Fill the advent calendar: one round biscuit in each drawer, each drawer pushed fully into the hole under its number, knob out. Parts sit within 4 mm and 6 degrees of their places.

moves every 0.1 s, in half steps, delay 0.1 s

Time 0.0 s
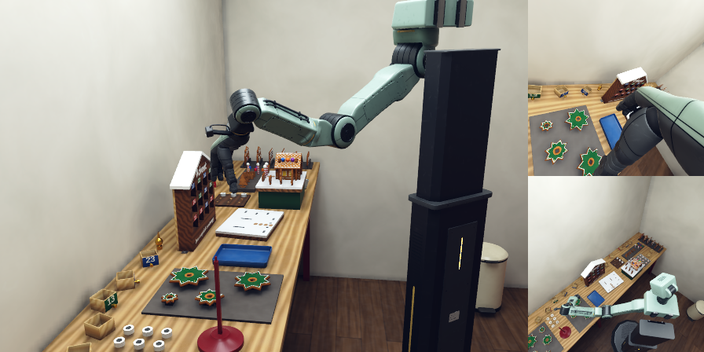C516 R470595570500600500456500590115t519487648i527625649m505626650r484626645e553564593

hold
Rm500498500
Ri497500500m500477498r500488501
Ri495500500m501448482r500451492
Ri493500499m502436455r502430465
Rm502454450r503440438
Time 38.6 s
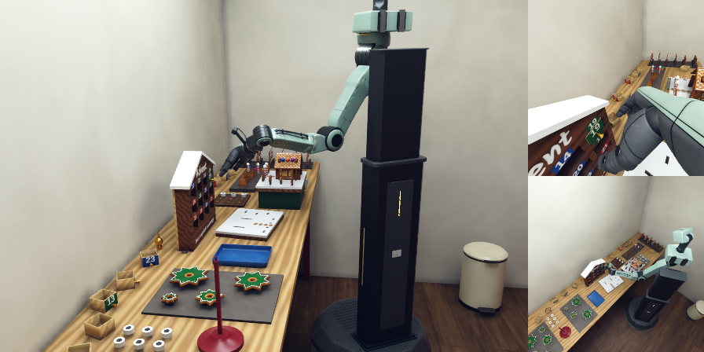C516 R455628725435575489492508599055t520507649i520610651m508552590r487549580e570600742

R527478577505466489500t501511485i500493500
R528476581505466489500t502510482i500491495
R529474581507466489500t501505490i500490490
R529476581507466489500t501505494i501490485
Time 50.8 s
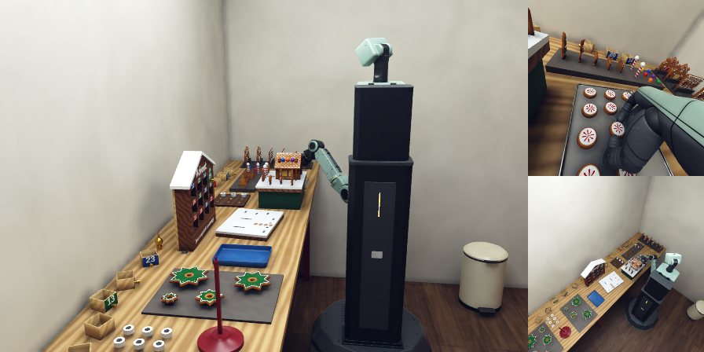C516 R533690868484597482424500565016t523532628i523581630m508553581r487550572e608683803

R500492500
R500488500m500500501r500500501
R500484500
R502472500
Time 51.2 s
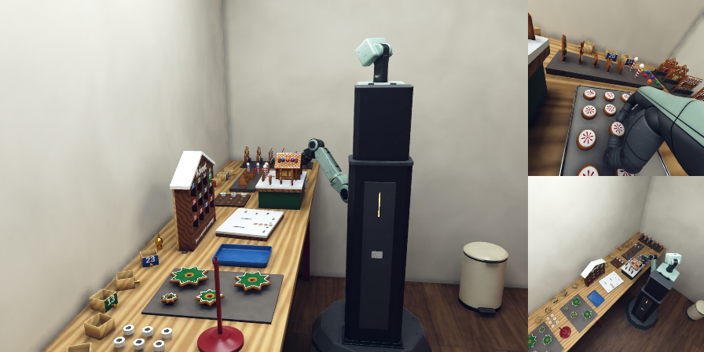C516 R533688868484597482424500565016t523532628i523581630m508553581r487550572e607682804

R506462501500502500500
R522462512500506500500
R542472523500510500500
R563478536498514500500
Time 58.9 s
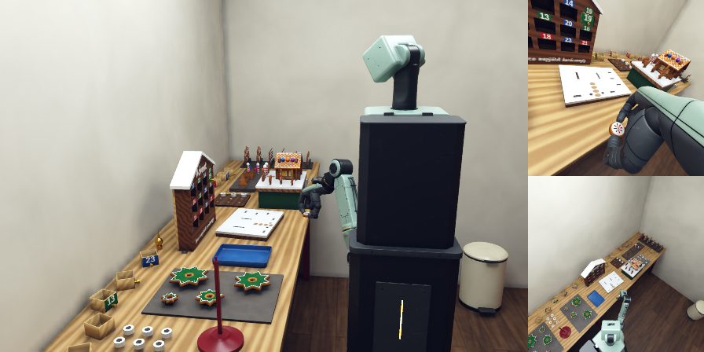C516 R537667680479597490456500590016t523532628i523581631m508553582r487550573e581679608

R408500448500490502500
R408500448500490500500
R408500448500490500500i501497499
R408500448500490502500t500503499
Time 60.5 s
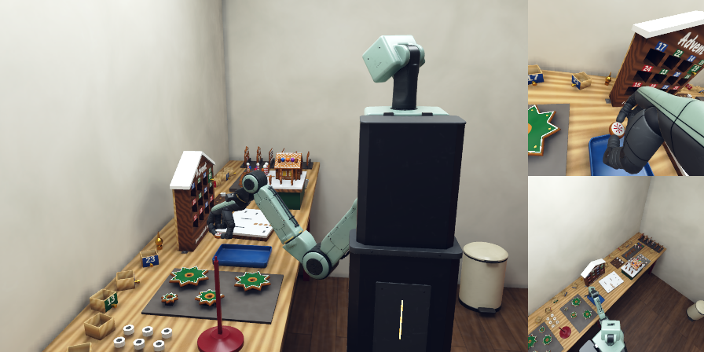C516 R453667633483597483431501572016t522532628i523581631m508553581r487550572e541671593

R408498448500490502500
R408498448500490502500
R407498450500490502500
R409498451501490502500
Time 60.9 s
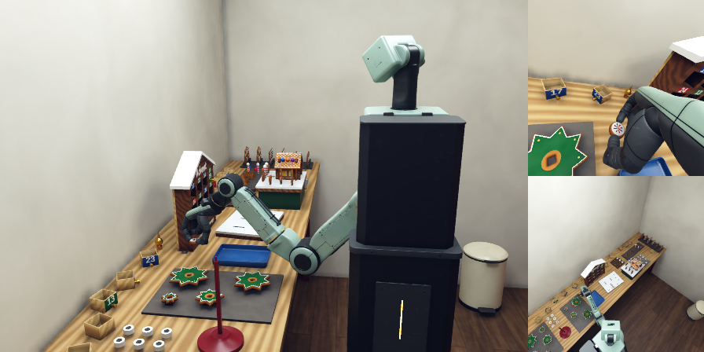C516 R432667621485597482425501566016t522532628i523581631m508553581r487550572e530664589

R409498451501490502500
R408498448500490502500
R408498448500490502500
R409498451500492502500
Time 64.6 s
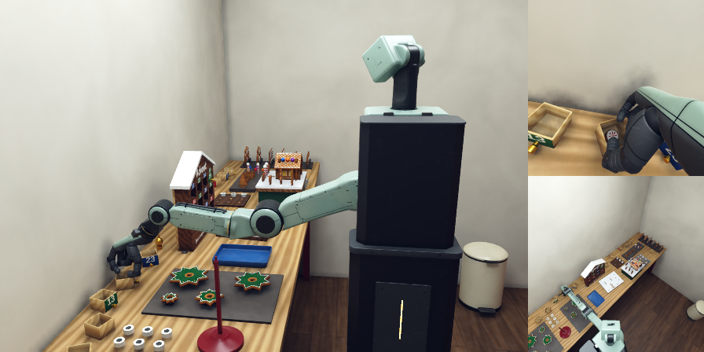C516 R380681593488597479413500550023t522527629i523585631m508553582r487550573e500628579

R500486500
R500456500
R500432500i499500500m500500504r500499503
R500426500m500500506r500499505
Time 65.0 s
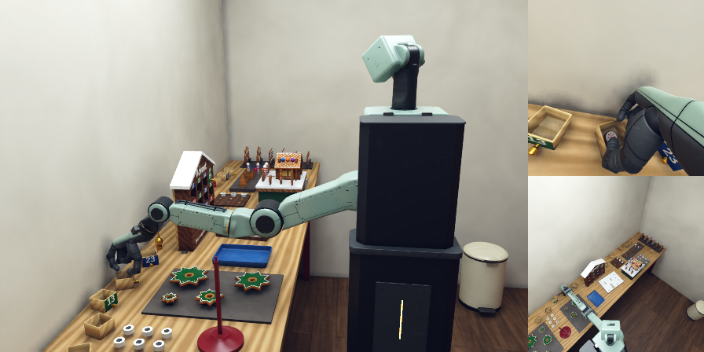C516 R380677593488597479413500550023t522527629i523585631m508553582r487550573e500628579

R500426500m500500506r500499505
R500426500m500500504r500500504
R500428500
R500428500
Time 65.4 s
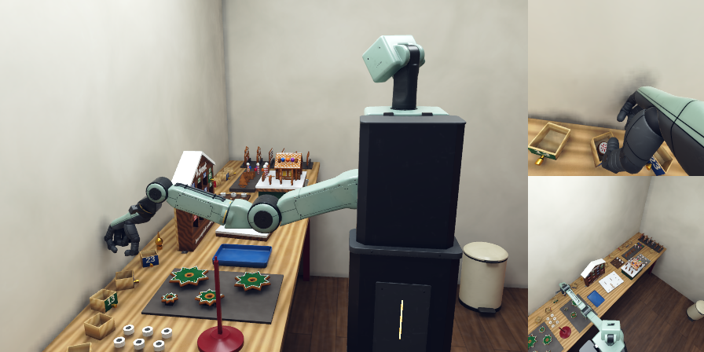C516 R380660593488597479413500550022t522527629i522585631m508552588r487549578e499624580

R500440500m500500501
R502472500
R502496499
R500502500
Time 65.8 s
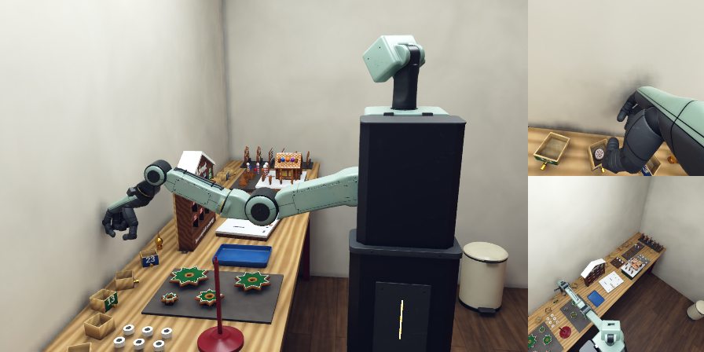C516 R380648593488597479413500550022t522527629i522585631m508552590r487549579e497618580

hold
R500494500
R500484500
R500468500
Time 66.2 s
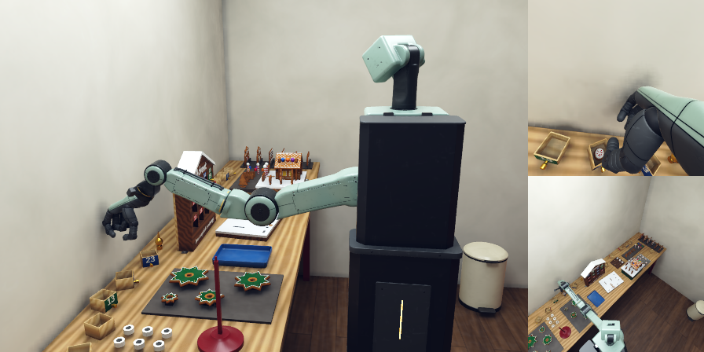C516 R380648593488597479413500550022t522527629i522585631m508552590r487549579e497618580

R500448500
R502432500
R502424500
R500422500
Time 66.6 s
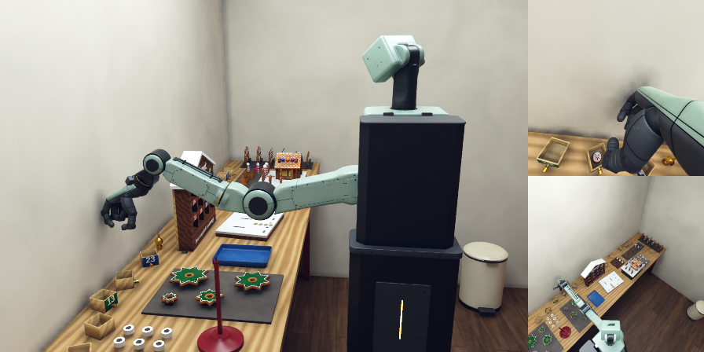C516 R380638593488597479413500550022t522527629i522585631m508552590r487549579e495613580

R500426498
R500438498
R500458500
R500476500
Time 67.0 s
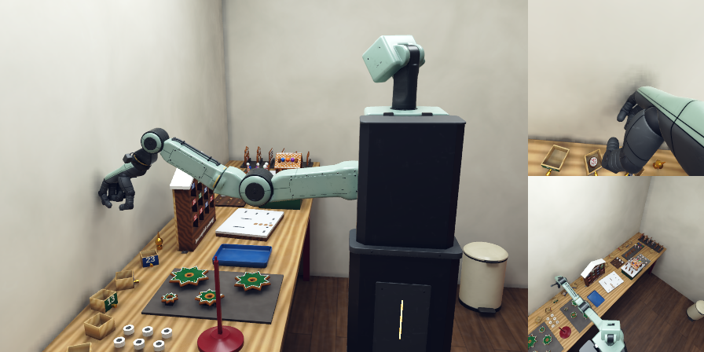C516 R380622593488597479413500550022t522527629i522585631m508552590r487549579e493602580

hold
hold
R502500500
hold
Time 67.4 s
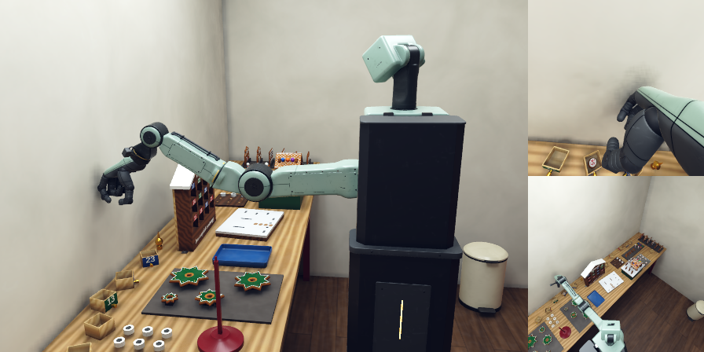C516 R380619593488597479413500550022t522527629i522585631m508552590r487549579e493599581

hold
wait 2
Rt500498503i499503505
Rt500489514i497515515
Rt500477519i497529517
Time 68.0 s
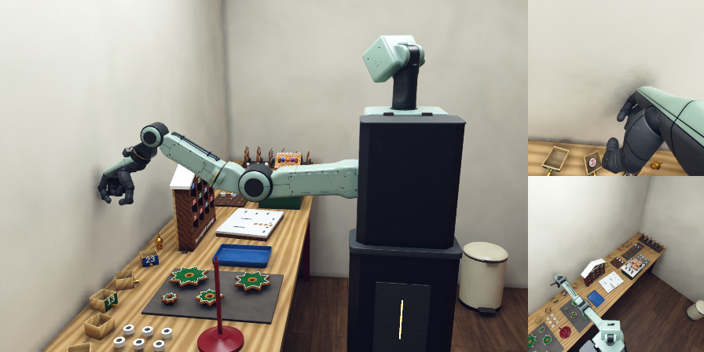C516 R380619593488597479413500550025t522526631i522588635m508552590r487549579e493600581

Rt501467515i499532511
Rt499472505i501519503
Rt497484500i501507500
Rt497493498i501505498
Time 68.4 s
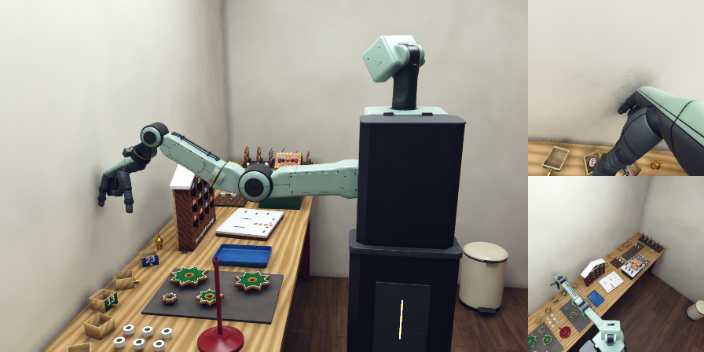C516 R380619593488597479413500550076t522491649i519620650m508552590r487549579e493600581

Ri500506498
Ri500507498
Ri500509497
Ri500510497
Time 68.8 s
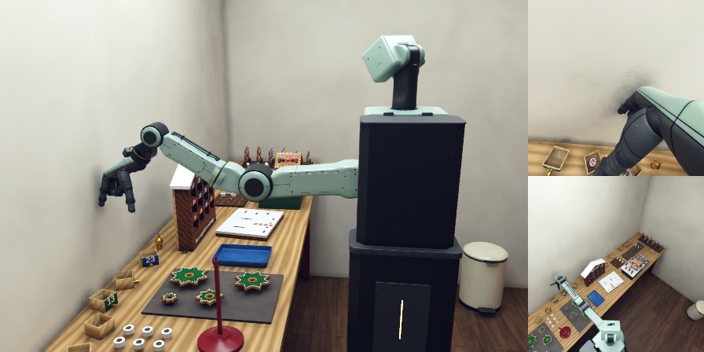C516 R381618593488597479413500550080t520487647i519620650m508552590r487549579e493600581

R498502501t500507501i500500499
R500508502500504502500t500511501i500495500
R503518503497510503500t500513501i500491500
R510536502495516505500t500511500i500493499
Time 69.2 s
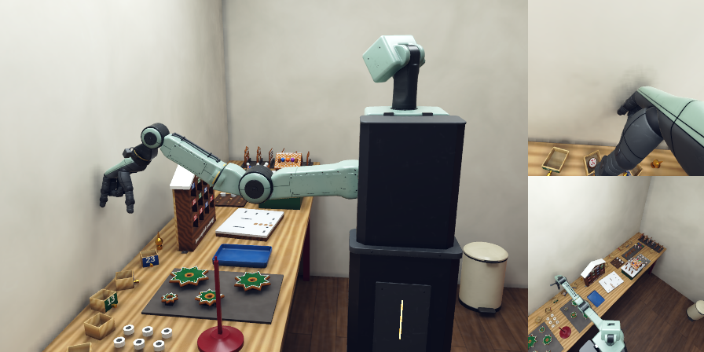C516 R381620593487597479415500552069t520496648i519615651m508552590r487549579e493601580

R516548504492520506500t500511500
R520560503490526508500t500506500i500495499
R520568503488530507500t500506500i500495500
R520570503489530510500t500504500i500494500
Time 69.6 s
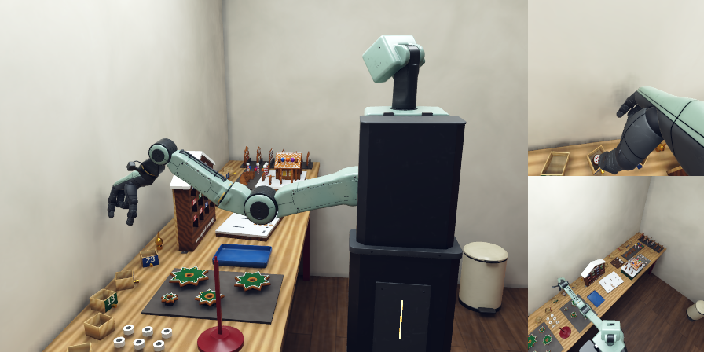C516 R384631594477594475425499567054t520507649i519608650m508552590r487549579e496617579

R522570503491530510500t500501500i500499500
R522570503491532510500t500504500i500495500m500500498r500500499
R522568503491532512500t500501500i500497500m500501500r500500501
R522568503493530513500t500503500i500496500m500500499r500499500
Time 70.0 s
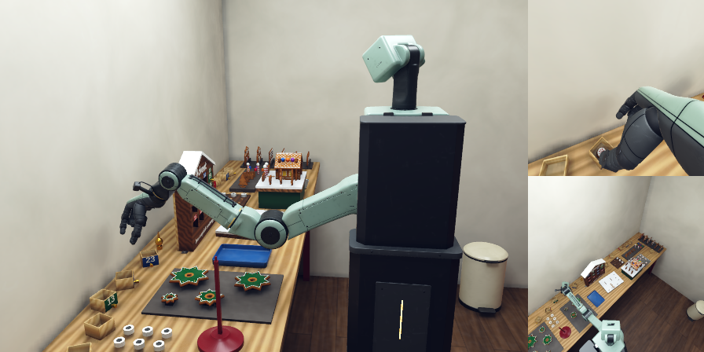C516 R388647595463590476444500583048t520511649i519602650m508552589r487549579e504635576

R520568503493530513500t500499500i500499500m500500501r500500501
R520566501493530511500i500501500
R518562500495528511500i500501500
R515552499498520510500
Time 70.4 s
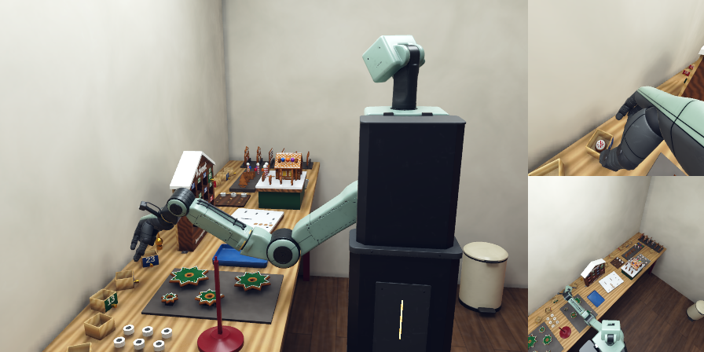C516 R392661596450584481465500594047t520511649i519601650m508552589r487549580e512649572

R508540500499512506500
R504530501500506502500
R502522500
R500512498
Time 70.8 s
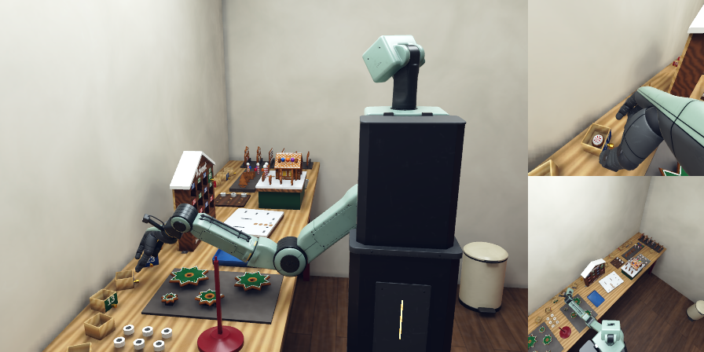C516 R393670596445582484473500596047t520511649i519601650m508552590r487549580e517655570

hold
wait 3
R500498502
hold
hold
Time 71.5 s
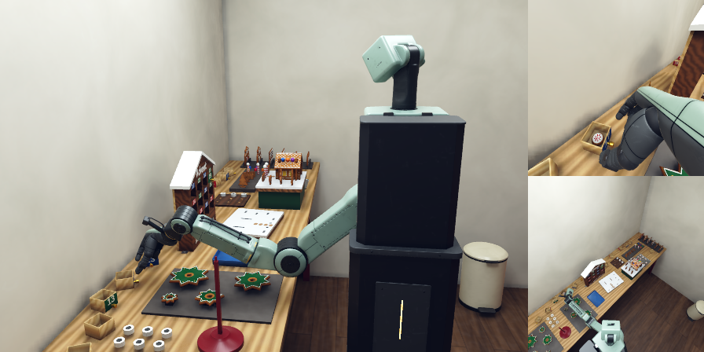C516 R393671596445582484472500596047t520511649i519601650m508552590r487549580e517656570

R494504499
R486512497500502500500
R475522494
R467530492
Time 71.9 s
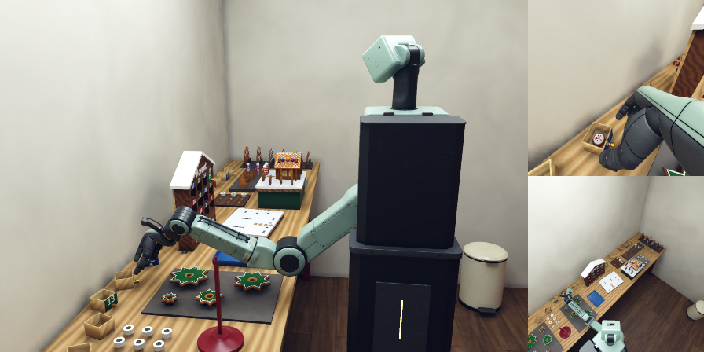C516 R392672596445582485473500596047t520511649i519601650m508552590r487549580e516655569

R476532496
R490534500
R498528500
R500520498
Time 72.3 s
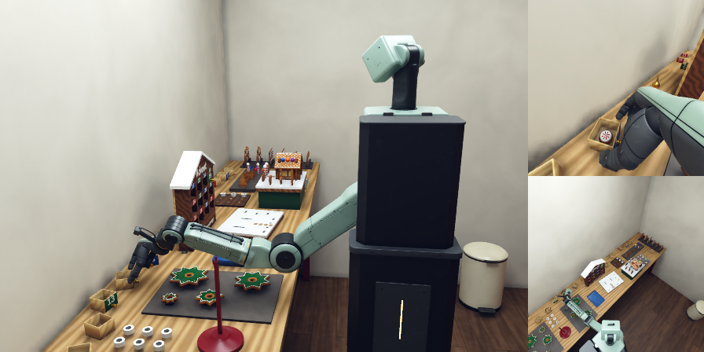C516 R386679595445582485473500596047t520511649i519601650m508552590r487549580e514652569

R500512500
hold
hold
Rt500503500i500498500
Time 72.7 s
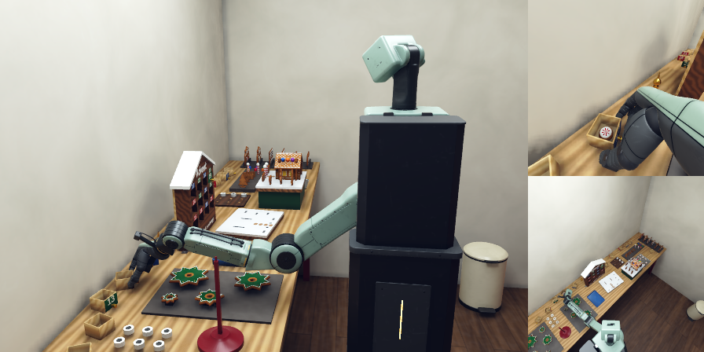C516 R386682595445582485473500596047t520511649i519601650m508552590r487549580e514652569

Rt500506500i500494500
Rt500509500i500491500
Rt499511500i500490500
Rt499502500i500498500
Rt500506499i501493499m500500498r500500498
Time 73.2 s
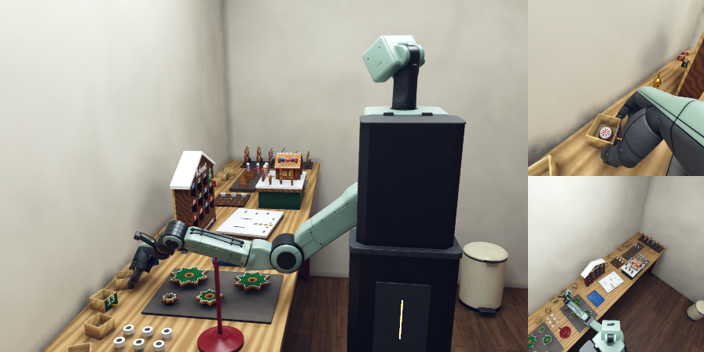C516 R386682595445582485473500596035t520519649i519593650m508552590r487549580e514652569

Rt501513498i502486498m500500496r500500496
Rt502518497i502482497
Rm500500496r500500496
Rt502519497i502481497m500500496r500500497
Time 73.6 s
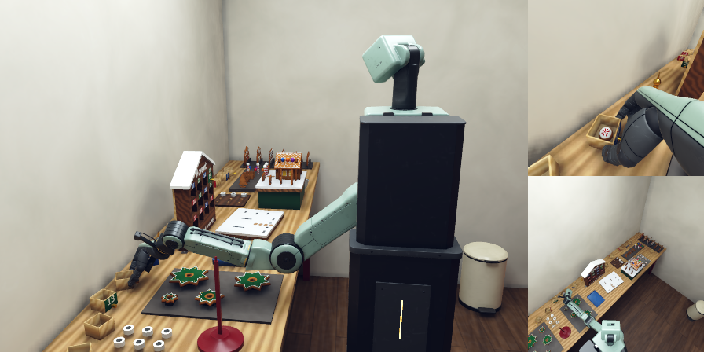C516 R386682595445582485473500596033t520520648i520592650m508553586r487549576e514652569

Rt501519497m500500496r500500497
Rm500500496r500501497
Ri502481497m500500496r500501497
R500498500
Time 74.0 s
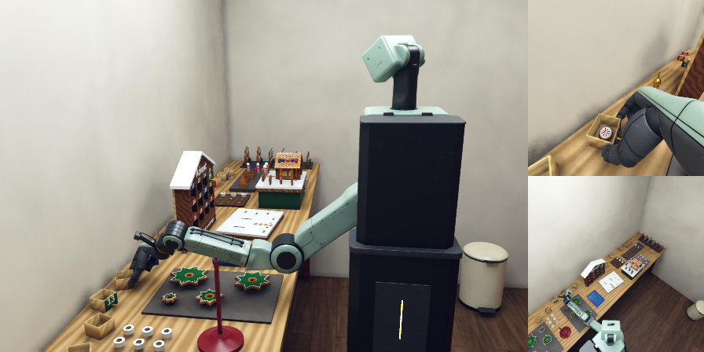C516 R386682595445582485473500596033t520520648i520592650m508553581r487549573e514652569

R500492500500500502500m500500497r500501497
R500482498
R502468500m500501498r500501497
R502458500
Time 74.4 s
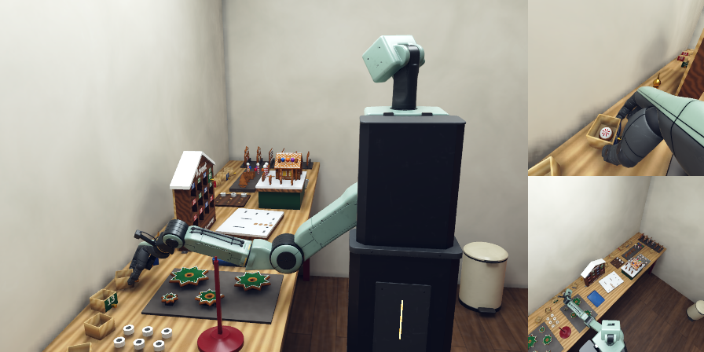C516 R386680595444582485473500596033t520520648i519592650m508553577r487550569e514652569

R508460502
R517466504500502500500
R534476511
R553482517500502500500
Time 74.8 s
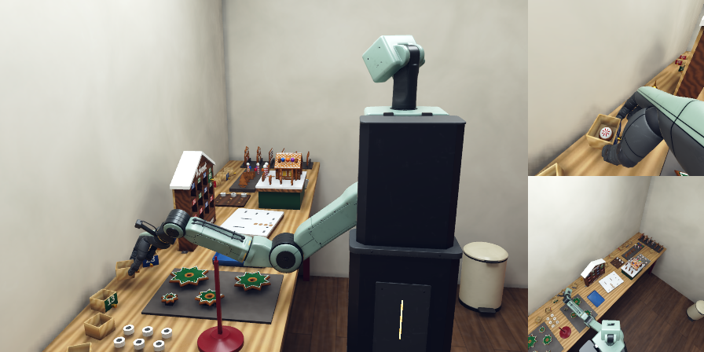C516 R388672595444582485474500597033t520520648i519592650m508554576r487551567e514652569

R572484526500504500500
R585482533500506500500
R588480542500506500500
R587474550500508498500
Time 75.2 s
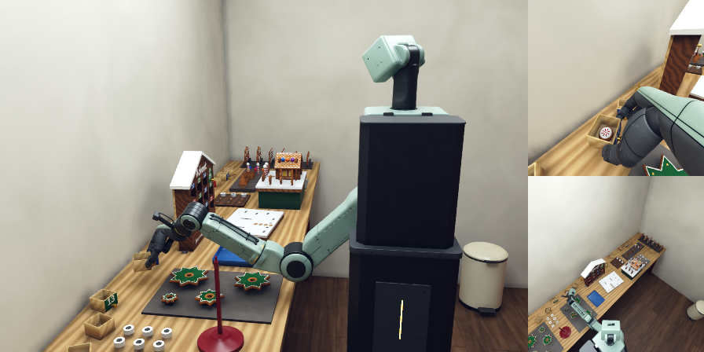C516 R403668601443581487477499597033t520520648i519592650m508554576r487551567e523662571

R583468557499508498500
R578464560498508500500
R575462562500508498500
R575460564500508498500
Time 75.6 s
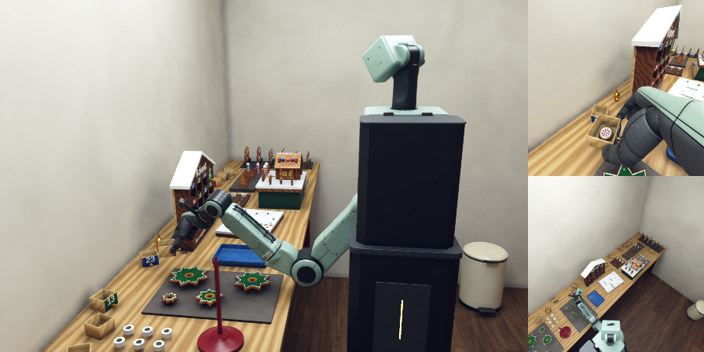C516 R422661613442581490483500599033t520520648i519592650m508554576r487551567e531668576

R572460567500510498500
R570458569500510500500
R567458570500510500500
R565458572500510498500
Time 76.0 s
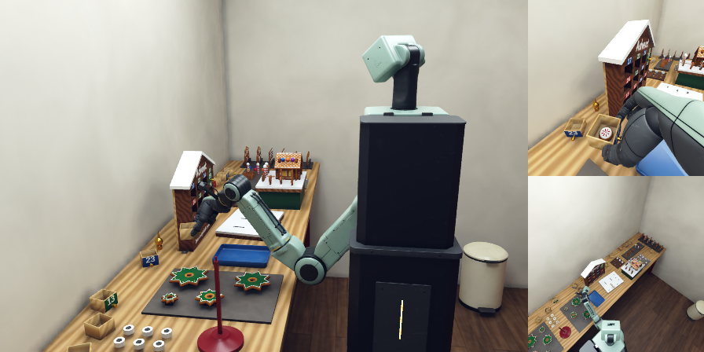C516 R438652628442581494490500599033t520520648i519592650m508554576r487551567e535669582

R560454574500510498500
R558454576500510500500
R552458574500508500500
R542458572500508498500
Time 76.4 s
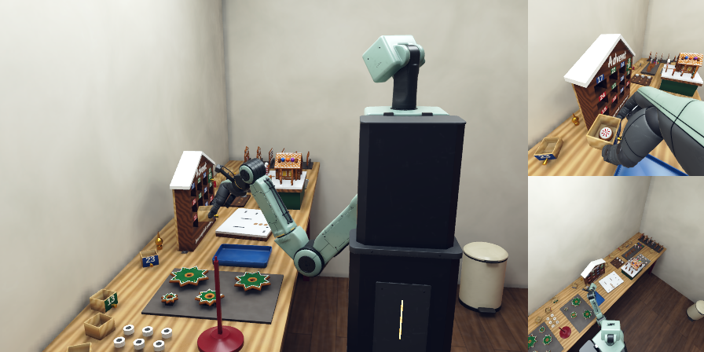C516 R452642644442581498497500600033t520520648i519592650m508554576r487551567e535667592

R523462565500508498500
R507468557500508500500
R493478546500506500500
R481484535502504500500
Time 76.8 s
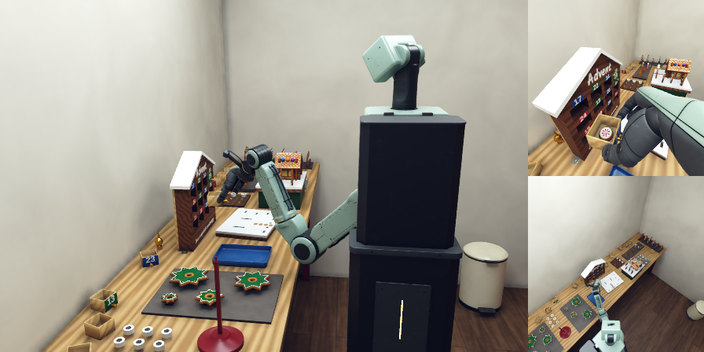C516 R458634659442582501503500600033t520520648i519592650m508554576r487551567e533661602

R470490521
R465496510
R470500503
R481498503
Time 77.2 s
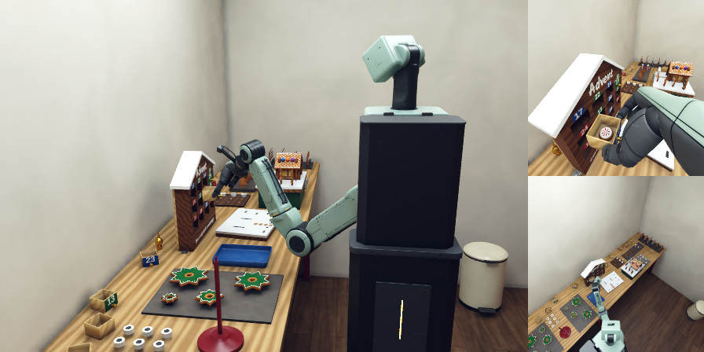C516 R452632665442582503504500600033t520520648i519592650m508554576r487551567e530656604

R491498502
hold
hold
hold
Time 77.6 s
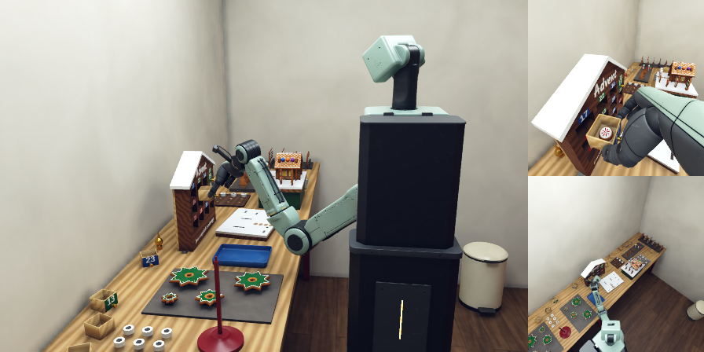C516 R449631665442582503505500600033t520520648i519592650m508554576r487551567e528655604

hold
R491504502499500506500
R484508506499500512500
R484512506501500515500
R489510503501500515500
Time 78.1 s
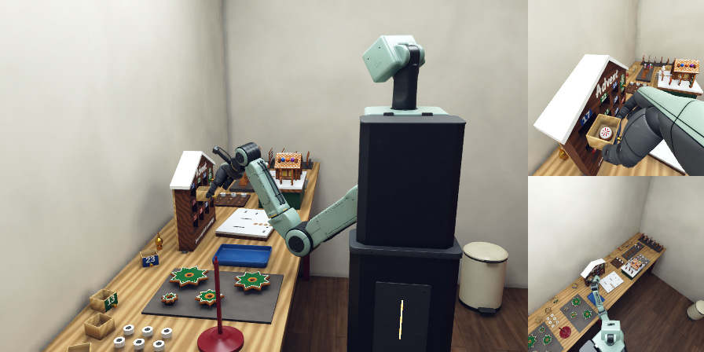C516 R446633666438578503505500600033t520520648i519592650m508554576r487551567e530656604

R493506502500500510500
R494502501501500506500
R493502502
R495504505
